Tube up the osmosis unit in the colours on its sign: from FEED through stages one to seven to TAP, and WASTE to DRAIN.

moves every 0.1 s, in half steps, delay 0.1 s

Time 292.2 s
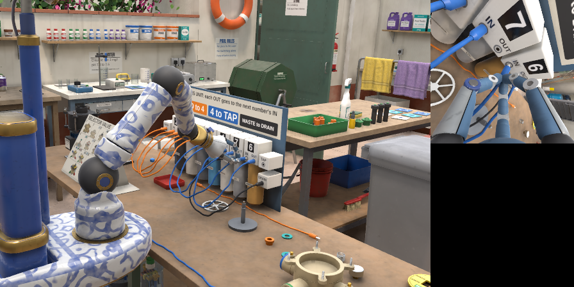C515 R524629687573553544567458439002t500492646i506504645m491507647e467545597

R517500509t500507497i495496497m509493495
R517500509t500506497i496497498m508494495
R521500514
R525500514
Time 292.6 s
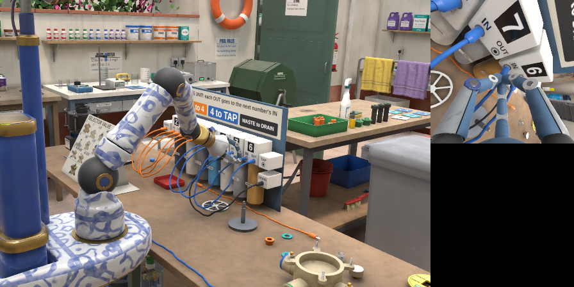C515 R525629688573553544567458439001t500492646i505503645m489504647e467546598

R525500514m510496496
R523502514
hold
hold
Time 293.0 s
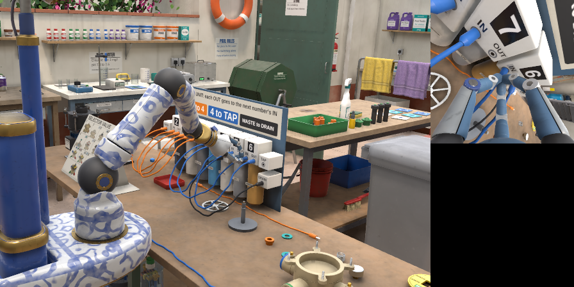C515 R527628689572553544568458439002t500492646i505504645m488505647e468546598

hold
R506504502
R496504496
R490504493t500502498i500499499m507498497
R487502491t500496500i505502501m500501499e501496492
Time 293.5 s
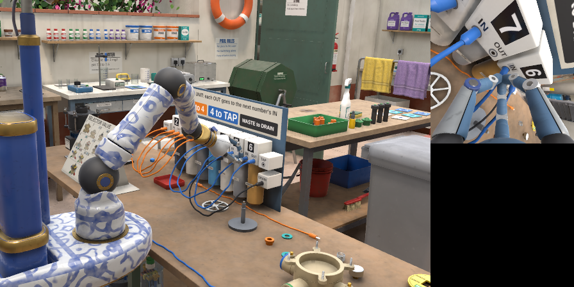C515 R526629688573553544567458439001t500492646i505504645m491505647e467546597

R485494489t500491501i509504502m495503500
R487486489t500491501i508504502m493503501
R491472483
R498462474500502502500t500498500m498501500
